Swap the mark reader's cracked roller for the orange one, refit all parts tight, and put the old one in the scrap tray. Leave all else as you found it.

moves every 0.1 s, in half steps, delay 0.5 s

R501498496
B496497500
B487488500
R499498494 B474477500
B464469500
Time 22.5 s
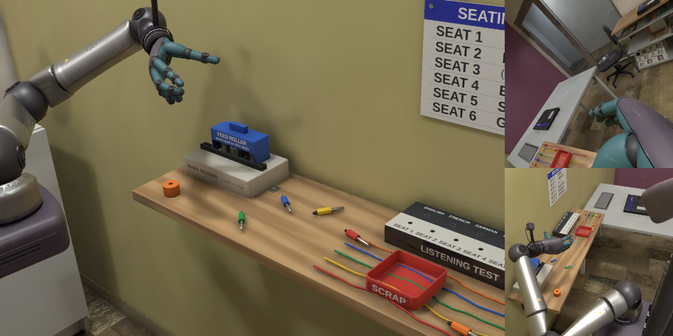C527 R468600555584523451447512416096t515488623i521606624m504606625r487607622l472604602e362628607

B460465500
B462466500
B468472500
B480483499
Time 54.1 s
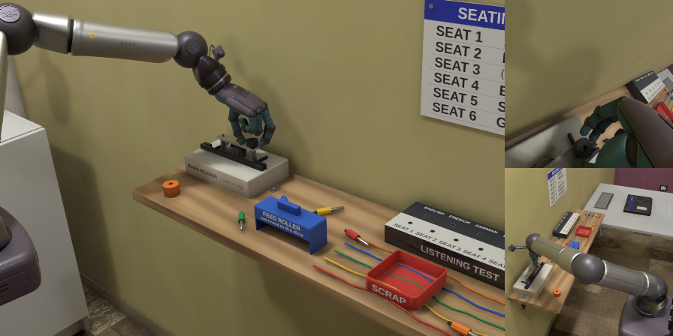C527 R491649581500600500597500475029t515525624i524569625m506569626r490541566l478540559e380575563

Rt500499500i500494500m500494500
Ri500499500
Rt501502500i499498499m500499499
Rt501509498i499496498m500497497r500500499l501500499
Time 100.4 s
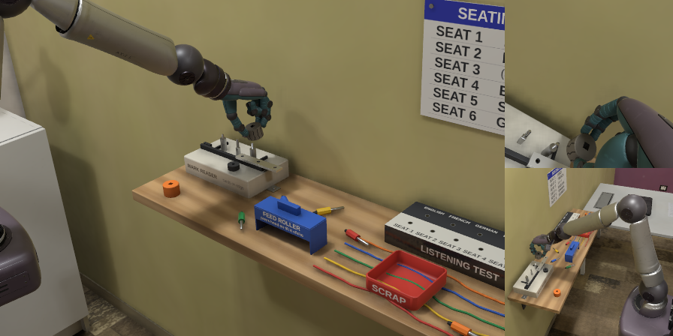C527 R494638572522597512575475561030t515525624i523570625m506570625r490542556l478541551e404544503

R571494376522524471500
R573496374519526476500
R573500372516526484500
R575502373511528489500
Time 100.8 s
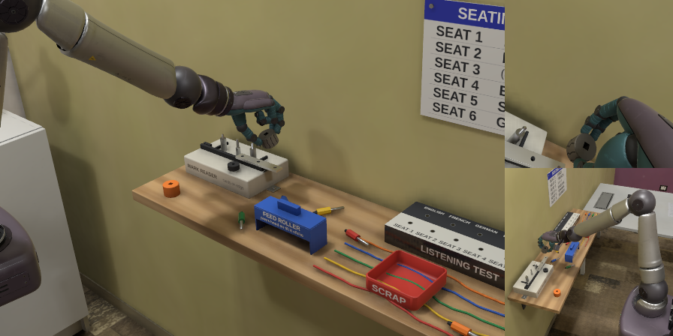C527 R501638559538591517575459552030t515525624i523570625m506570625r490542556l478542551e413548485

R575504373508528497500e512528451
R577506375505528505500
R577508375502528512500
R579510375499528520500
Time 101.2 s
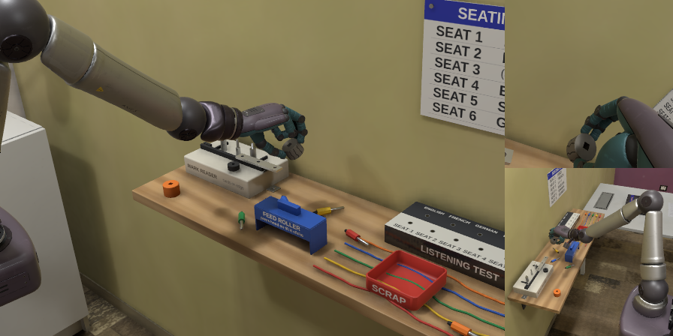C527 R513637540554582521573442536030t515525624i523570625m506570625r490542556l478542551e418554469

R579510375499528526500
R581512375498528532500
R581510375498528534500
R580508379498526534500
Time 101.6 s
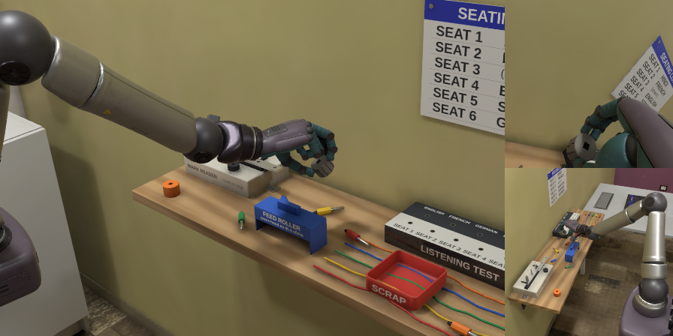C527 R526638520558580516577440522030t515525624i523570625m506570625r490542556l478542551e420558463

R576508385496526534500
R570516394496524530500
R560528411495520526500
R540536439496514518500
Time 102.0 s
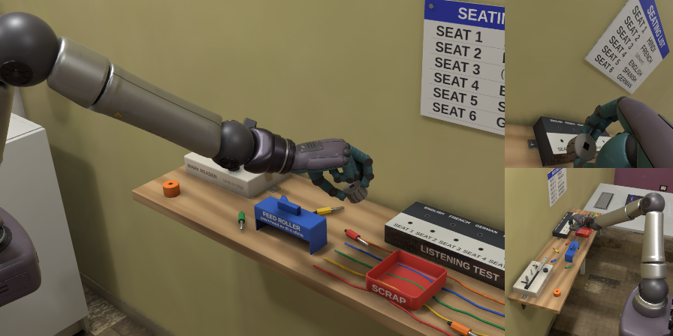C527 R539641500547588508588453509030t515525624i523570625m506570625r490542556l478542551e423558470

R521538464
R506528485
hold
hold
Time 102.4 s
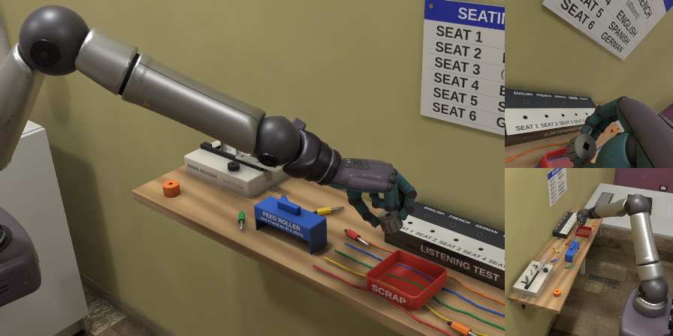C527 R551644481530595501595470498030t515525624i523570625m506570625r490542556l478542551e432563486

hold
hold
hold
hold
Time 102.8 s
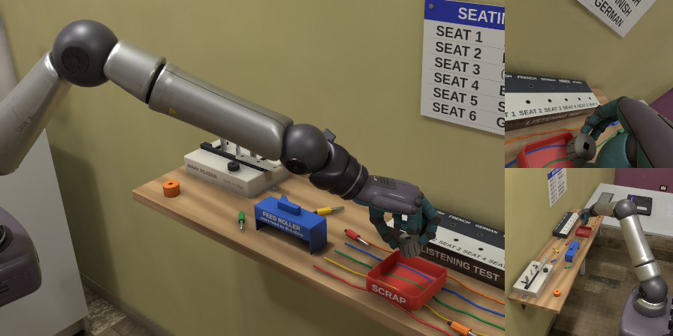C527 R555650475524597499597476494030t515525624i523570625m506570625r490542556l478542551e437568488

R496496501
hold
R496496503
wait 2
R498498500
hold
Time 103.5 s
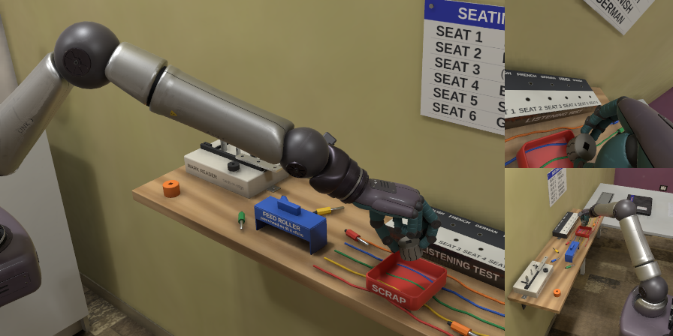C527 R555650475524597499597476494030t515525624i523570625m506570625r490542556l478542551e437568488

R498506500
R496518499
R496538499
R496560499500502500500
R496568499
R496560499
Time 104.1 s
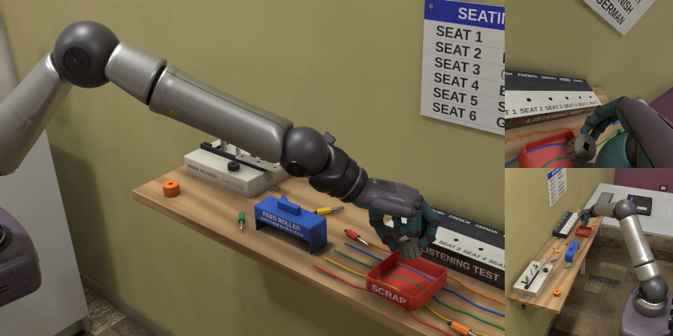C527 R554650475524597499597476494030t515525624i523570625m506570625r490542556l478542551e437568488

R496544499
R496528499500500500500t502512498m499493498r500501500
R498518500
R498508502
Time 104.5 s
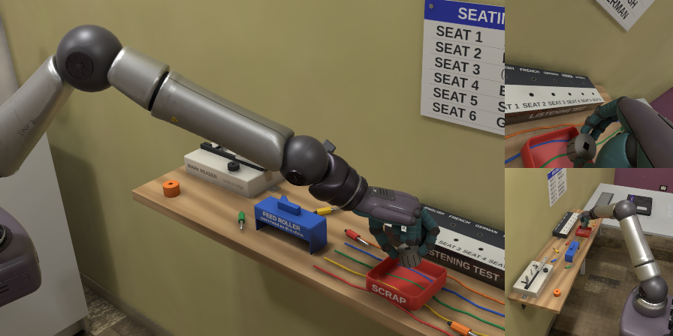C527 R554657475524597499597476493030t515525624i523570625m506570625r490542556l478542551e439571487

hold
hold
Rt500509498i500495499m500496499
Rt500503500i500499500m500499500
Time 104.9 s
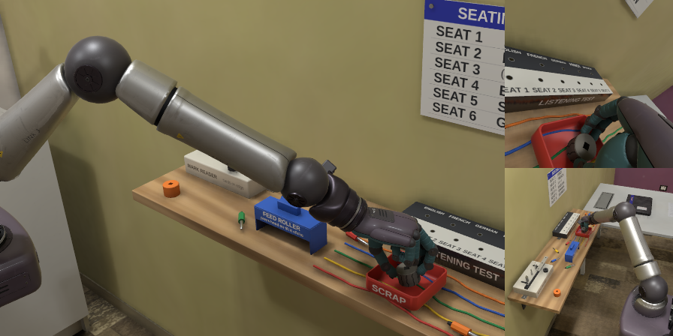C527 R554664475524597498597476493030t515525624i523570625m506569625r490542556l478542551e441573485

Rt500499500i500501500m500501500
Rt500496500i500503500m500503500
Rt500494500i500505500m500505500
Rt500493500i500506500m500506500r500498504l500499501
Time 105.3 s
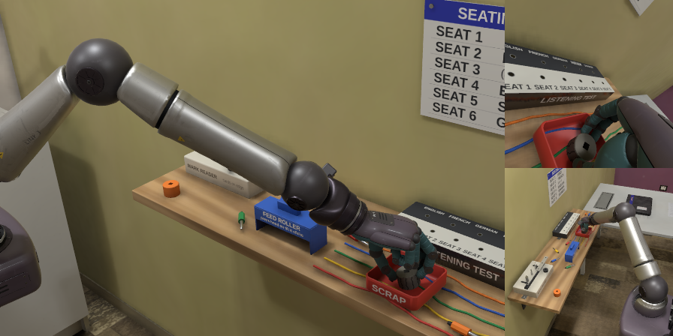C527 R554665475524597498597476493030t516525624i523570625m505569625r490543556l478541551e441574485

Rt500496500i500503500m501504500r500499504l500498505
Rr500500505l500499504
Rr500499505l501499506
Rr500499505
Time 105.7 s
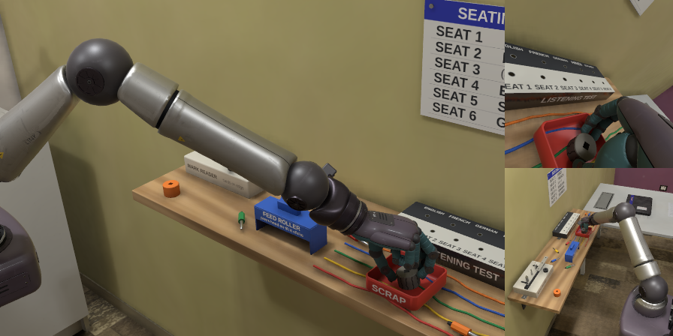C527 R554665475524597498597476493035t515522625i524573625m505572625r490543556l478541551e441574485

R498494500r500498503l501499504
R498482500r500500502l500500502
R498462500r500500501
R498430500
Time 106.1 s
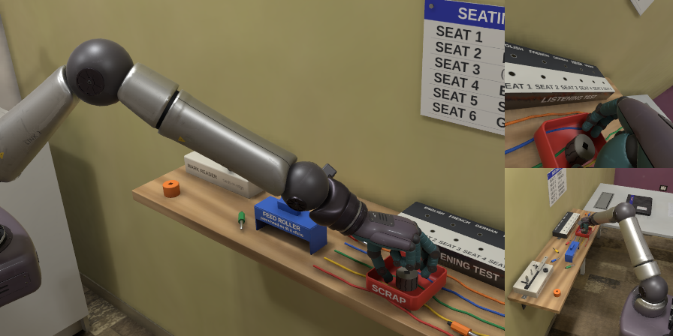C527 R554665475524597498597476493044t515517625i524577625m506577625r490542561l478540555e441574485

R494402501
R485380510501500496500
R467380524499498492500
R437408548500496484500
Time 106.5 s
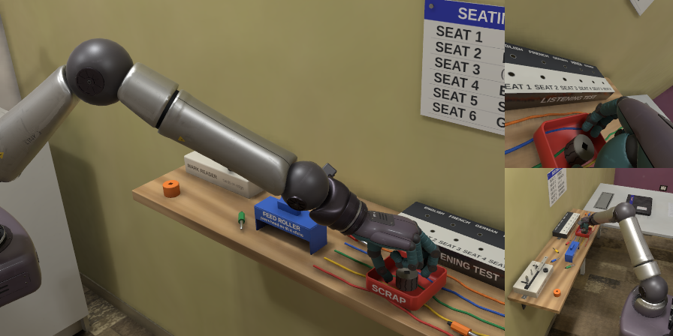C527 R554664475524597498597476493045t515517625i524577625m506577625r490540565l479539559e440573485

R408444569499496478500
R390474586500494472500
R381488595498494469500
R378492599498492467500
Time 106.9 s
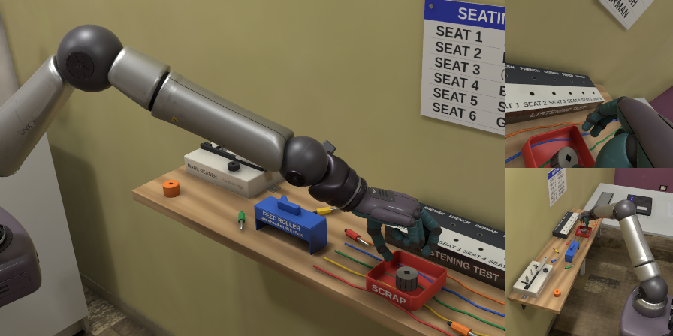C527 R553649476525597499597475493045t515517625i524577625m506577625r490540566l478539560e434565489

R376494601498492469500
R376496599498490471500
R378496599499488474500
R381498595499486478500
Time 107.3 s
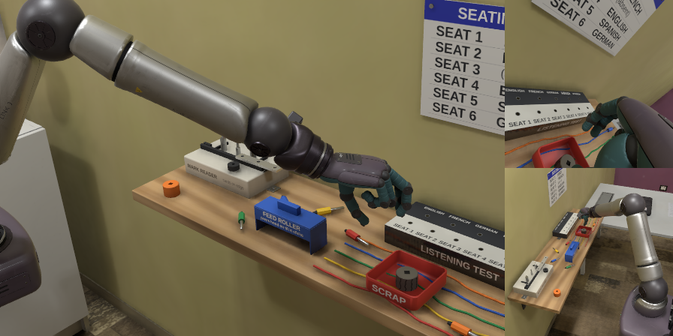C527 R541640486537593499593463495045t515517625i524577625m506577625r490540566l478539560e420553485

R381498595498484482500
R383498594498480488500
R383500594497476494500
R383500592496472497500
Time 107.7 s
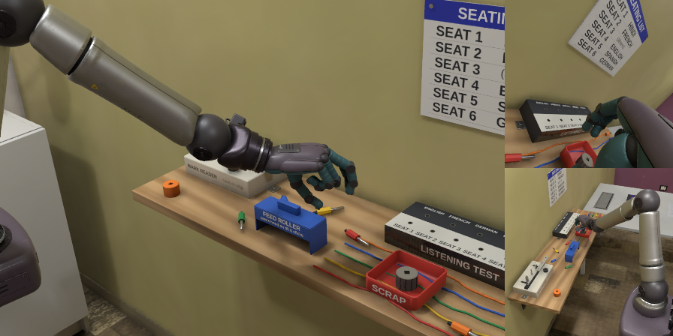C527 R522639502552585499585448499045t515517625i524577625m506577625r490540566l478539560e410546483

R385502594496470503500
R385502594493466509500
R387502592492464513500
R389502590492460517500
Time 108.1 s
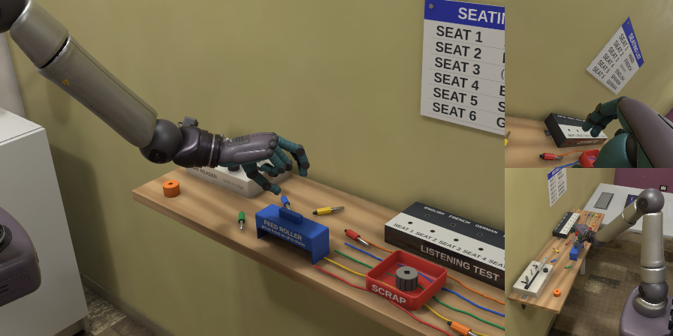C527 R504638518560580504579440508045t515517625i524577625m506577625r490540566l478539560e403543487

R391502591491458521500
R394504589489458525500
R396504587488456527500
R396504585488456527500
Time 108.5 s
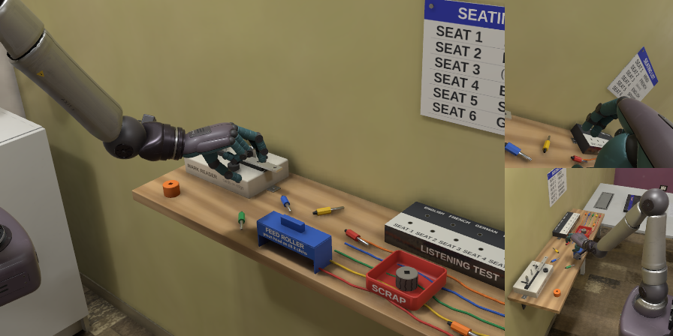C527 R486639533558581511578442522045t515517625i524577625m506577625r490540566l478539560e394539490

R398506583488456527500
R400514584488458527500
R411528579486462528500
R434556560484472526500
